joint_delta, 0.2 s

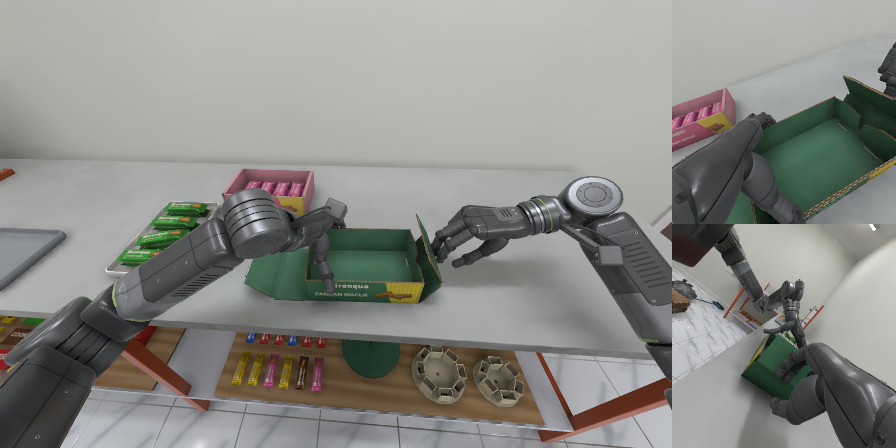R joints 64 41 -29 81 118 -88 -64, 535 -181 849, -3 50 -86, -5 86 50, 30, tips 15 24 125, 23 68 125, 6 69 125, -10 40 66, -22 39 60. L joints 73 31 -53 115 48 -82 70, 539 31 832, -3 -40 -92, -100 7 0, 96, tips 17 34 108, 21 -129 108, 4 -127 110, -12 -130 105, -31 -125 83. Torso joints 140. Base. Head 4 28. Camera 203 5 1220, 75 6 -66, 7 -100 -2

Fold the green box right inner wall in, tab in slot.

R529475488518487508542502t500500500i501503500m500503501r501500500l500500500 L498500499501498502500500t498496503i501503502m500501500r500500500l500500500 B500500500
